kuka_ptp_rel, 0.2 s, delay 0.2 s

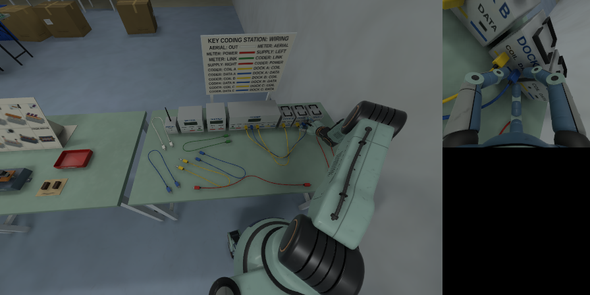R joints 48 67 78 -63 -41 99, 578 -465 55, 84 -11 -53, 12 -92 38, 29, tips 0 -23 146, 19 11 146, -20 12 146. Torso joints 307. Base. Head -11 56. Camera 39 196 767, 54 -11 -83, -19 -98 0

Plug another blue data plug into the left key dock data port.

PTP_REL {A1 -1.06, A2 -5.04, A3 8.25, A4 -0.95, A5 -2.14, A6 -2.96}
GRIP(29.7)
